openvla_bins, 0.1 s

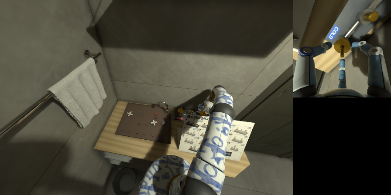R 515 127 907, 0 71 70, 4 -70 71, 60, tips 0 -38 146, 33 19 147, -32 20 146. Base. Camera 833, 0 -71 -71

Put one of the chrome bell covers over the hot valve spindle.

117 122 121 128 128 128 108 128 128 128 128 128 128 128 128 128 128 128 128
